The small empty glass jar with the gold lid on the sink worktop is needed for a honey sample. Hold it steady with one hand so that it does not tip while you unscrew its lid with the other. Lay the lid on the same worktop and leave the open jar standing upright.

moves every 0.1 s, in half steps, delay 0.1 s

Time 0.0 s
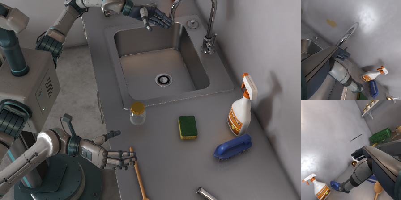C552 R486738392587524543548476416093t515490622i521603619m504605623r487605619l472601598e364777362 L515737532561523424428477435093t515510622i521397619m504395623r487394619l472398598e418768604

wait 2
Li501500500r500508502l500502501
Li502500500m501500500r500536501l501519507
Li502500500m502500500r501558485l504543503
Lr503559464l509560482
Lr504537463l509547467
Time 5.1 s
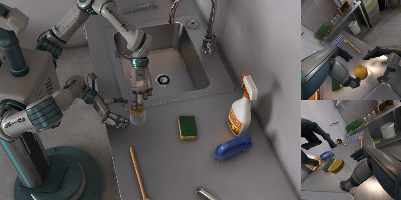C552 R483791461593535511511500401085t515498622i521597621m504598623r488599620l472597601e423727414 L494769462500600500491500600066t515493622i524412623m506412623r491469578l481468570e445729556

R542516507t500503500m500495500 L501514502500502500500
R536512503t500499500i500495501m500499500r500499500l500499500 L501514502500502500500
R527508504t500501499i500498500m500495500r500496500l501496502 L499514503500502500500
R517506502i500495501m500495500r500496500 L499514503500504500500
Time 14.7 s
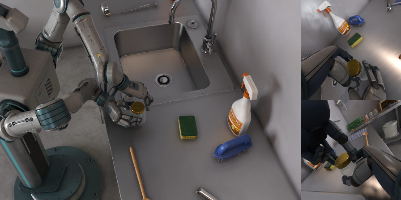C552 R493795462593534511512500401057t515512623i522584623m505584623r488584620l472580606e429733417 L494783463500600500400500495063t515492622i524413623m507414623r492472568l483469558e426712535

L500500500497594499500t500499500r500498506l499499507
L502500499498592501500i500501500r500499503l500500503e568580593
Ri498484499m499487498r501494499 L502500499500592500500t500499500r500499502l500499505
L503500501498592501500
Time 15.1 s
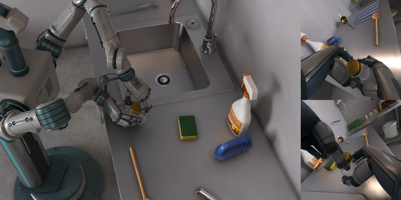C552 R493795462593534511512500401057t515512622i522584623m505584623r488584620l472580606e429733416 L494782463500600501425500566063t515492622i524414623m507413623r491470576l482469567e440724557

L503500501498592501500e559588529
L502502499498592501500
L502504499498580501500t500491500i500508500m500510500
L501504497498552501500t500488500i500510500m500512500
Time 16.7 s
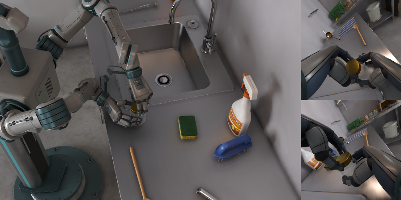C552 R493795463593534511512499401056t515512622i521583623m504584623r488584619l472580606e429732417 L494783463500600500444500583046t514483622i524422623m506422623r492471570l484469560e448736563

L501502502500388500500r500500496l500500498e423400412
L503502501502390499500
L503502501502396499500r500500497e428440375
L503502501502406499500
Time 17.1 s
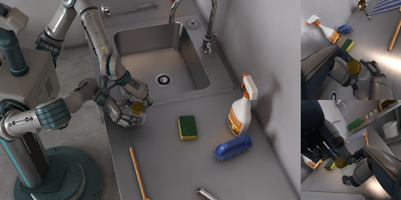C552 R493795463593534511512499401056t515512622i521583623m504584623r488584619l472580606e429732417 L494783463500600499401500516046t515483622i524422623m506423623r492471566l483469557e432716546

L503498501502430499500t503470491i498514498m500518495r500500497e463484411
L503490501502464499500
L503484501
hold
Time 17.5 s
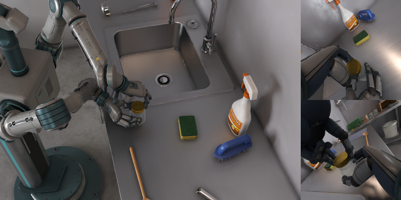C552 R493795462593534511512500401056t515512623i521583623m504584623r488584619l472580606e429732417 L494781463500600500403500474046t516484622i524422623m507423623r492472565l483469556e423711528

hold
L502500499500502500500
hold
hold
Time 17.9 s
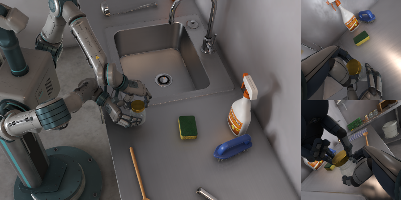C552 R493795462593534511512500401056t515512623i521583623m504584623r488584619l472580606e429732417 L494780463500600500403500475046t516484622i524422623m507423623r492472565l483469556e423711528

L502492499e506502506
Rt498523495i499488500m501490498r500495500l501498501 L502480499e507502510
Rt499508499i500496500m500497500r500498500l500500501 L507466496e506502506
R502504499t500499500i500501500m500501500r500501500l500502500 L515462490t501469491e507504496
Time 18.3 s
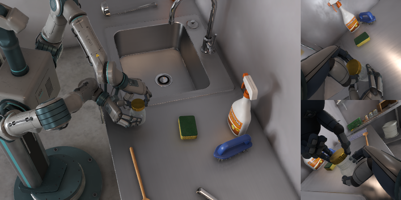C552 R493795462593534511511500401057t515512623i521583623m504584623r488584619l472580607e429732417 L494778463501600500403501475046t516484622i524422623m507423623r492472565l483469556e424711530

R502502499t500497500i500503500m499503500r500503500l500504499 L536472478e522514477
Rt500496500i499504500m500505500r500505500l500505499 L557488467e537524459
R503500501t499483499i499516497m500516500r500516500l500519492 L565514460e547532452
Ri500518496m500514500r500514500 L561538462500500500500
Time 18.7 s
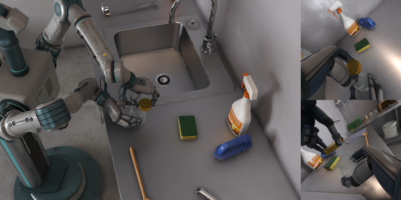C552 R493795462593534511511500401066t516507623i521588623m504589623r488588619l472585606e429733416 L503772458500600500403500475046t515484622i524422623m507423623r492472565l483469556e428714525

Rt500491499i500509498m500509500r500509500l500511495 L548556472
R498498501 L536568478
R497498499t500501500i500497501l500499500 L524576485
R495498498 L516578491e524524485
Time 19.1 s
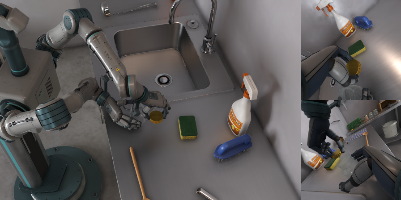C552 R493795463593534511511500401091t515495622i521601620m504601623r488600619l472599600e429733416 L513785452500600500403500475046t515484622i524422623m507423623r492472565l483469556e437721516

R490496499l500499501 L507570496
R483494498 L502554499
R471488497 L500538500
R461482496 L498526501t502477494i499510499m499514496
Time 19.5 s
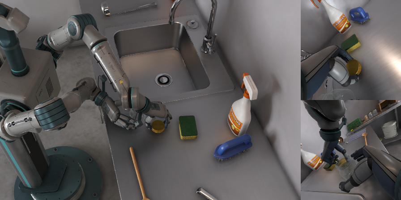C552 R491794462593534511511500401090t515495622i521599620m504601623r488600620l472598600e428731416 L515798451500600500403500475046t515484622i524422623m507423623r492472565l483469556e440725513

R451476494 L498516501t501492499i500503500m500505499r500500499
R447472495 L500510500t500501500i500499500m500499500r500500501l501500500
R444468494 Lt500503500i500497500m500496500r499500500l500500499
R446466493 L500510500t500505500i500495500m500495500r500500499l499500500
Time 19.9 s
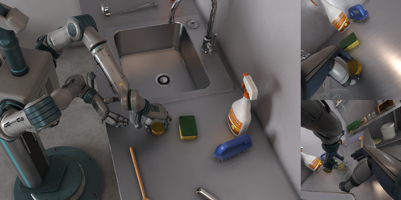C552 R479788461593534511512500401090t515495622i521599620m504601623r488600620l472598600e422726414 L515801451501600500403501475049t515485622i524420623m506422623r492472566l484469556e441726512

R451462493e466480480 Lt500510500i500491500m500490500r500499504l500501505
R453462493e466484480 L499508498i500494500m500489500r500499506l500500509
R463466495 L499506498t500509500i500498500m500490500l500499510
R471472497 L499502498r500499503l499499508
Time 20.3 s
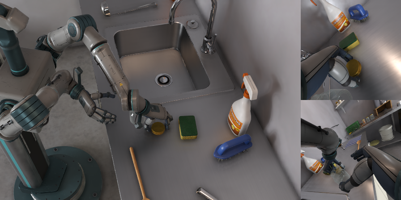C552 R468780460593534511512500401090t515495622i521599620m504601623r488600620l472598600e414722410 L515801451500600500403500475063t515491621i524413623m506413623r492471571l483470562e441726512

R481478499 L498488501t500500501m500502500r499498506l499498507
R488484499 L499468503t500495500i499502500m500506500r500499503l500499502
R494490501 L497442506t500496500i499500500m500504500r500499502l501499502e492484518
L492424511t500503500i500496500m500497500r500500501l501499502e489480526
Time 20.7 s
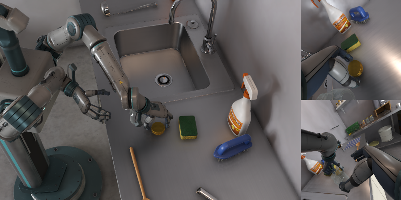C552 R464775459593534511512500401090t515495622i521599620m504601623r488600620l472598600e410720408 L515797451500600500403500475062t515491622i524414623m506414623r492469576l482468568e440725513

L486422521t500507500i500493499m500493500
L482424530t500507500r500500501
L477428537m500496500l500500501
L473436542
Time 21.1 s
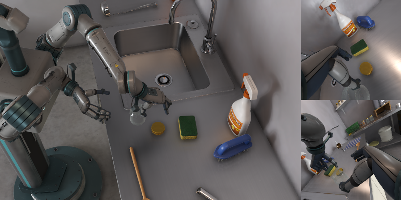C552 R464775459593534511512500401090t515495622i521599620m504601623r488600620l472598600e409719408 L511780457501600500403500475074t515497622i523408622m506408623r492469578l482468570e436720519

L474450541e477478542
L480464534e483484536
L490482519
hold
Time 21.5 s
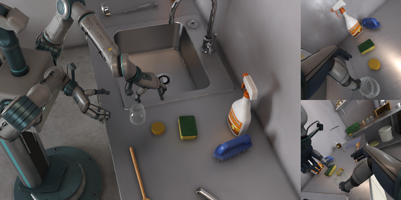C552 R464775460593534511512500401090t515495622i521599620m504601623r488600620l472598600e409719408 L506770465501600499403500475076t515498622i523407622m506407623r492469578l482468570e430714529

hold
hold
hold
hold
